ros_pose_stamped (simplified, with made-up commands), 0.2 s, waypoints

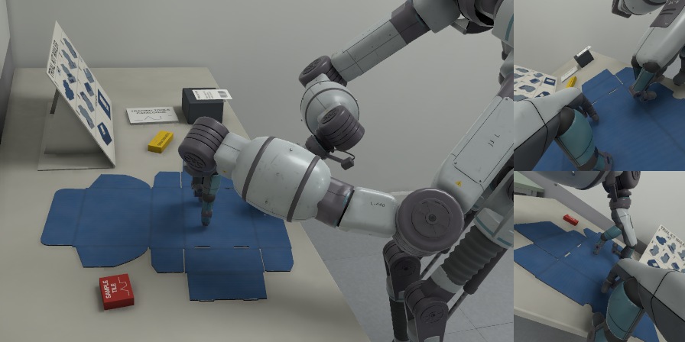R 550 97 14, 9 0 -100, 100 0 9, 28, tips 24 25 133, 25 92 135, 8 54 93. L 725 119 31, 0 2 -100, -4 100 2, 48, tips 22 -11 153, 22 -104 155, 8 -55 93. Base. Camera 819 1204 772, -16 -85 -50, -99 13 10
right_pose: {position: {x: 0.5504, y: 0.0972, z: 0.0137}, orientation: {x: 0.706, y: 0.707, z: 0.031, w: 0.033}}
right_gripper: {position: 0.0280}
right_thumb: {thumb_x: 0.0239, thumb_y: 0.0245, thumb_z: 0.1331}
right_index: {index_x: 0.0246, index_y: 0.0918, index_z: 0.1351}
right_middle: {middle_x: 0.0081, middle_y: 0.0541, middle_z: 0.0927}
left_pose: {position: {x: 0.7251, y: 0.1189, z: 0.0311}, orientation: {x: -0.021, y: 1.000, z: 0.008, w: 0.001}}
left_gripper: {position: 0.0479}
left_thumb: {thumb_x: 0.0217, thumb_y: -0.0111, thumb_z: 0.1532}
left_index: {index_x: 0.0218, index_y: -0.1042, index_z: 0.1546}
left_middle: {middle_x: 0.0085, middle_y: -0.0547, middle_z: 0.0933}
base: {forward: 0.0000, left: 0.0000, turn_left: 0.000}

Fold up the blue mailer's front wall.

right_pose: {position: {x: 0.5505, y: 0.0971, z: 0.0137}, orientation: {x: 0.706, y: 0.707, z: 0.031, w: 0.033}}
right_gripper: {position: 0.0281}
right_thumb: {thumb_x: 0.0240, thumb_y: 0.0245, thumb_z: 0.1337}
right_index: {index_x: 0.0245, index_y: 0.0924, index_z: 0.1354}
right_middle: {middle_x: 0.0082, middle_y: 0.0541, middle_z: 0.0934}
left_pose: {position: {x: 0.7252, y: 0.1189, z: 0.0242}, orientation: {x: -0.021, y: 1.000, z: 0.008, w: 0.002}}
left_thumb: {thumb_x: 0.0217, thumb_y: -0.0107, thumb_z: 0.1531}
left_index: {index_x: 0.0218, index_y: -0.1037, index_z: 0.1546}
